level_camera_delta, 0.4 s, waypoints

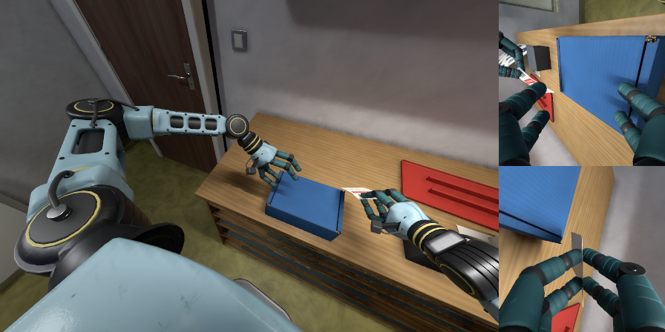R 345 418 239, -7 50 86, -5 -87 50, 0, tips 19 -5 130, 19 6 131, -19 6 130, -19 -5 130. L 114 432 328, 70 65 -31, -59 76 27, 77, tips 19 46 131, 19 -46 131, -19 -46 131, -19 47 131. Base. Camera 1418, 0 76 65, 100 0 0

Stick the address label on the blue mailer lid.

R404515525511524500500t500509496i500482491m500485493r500513493 L500500500500500500501t500501500i500501501m500500500r500501500 B500500500
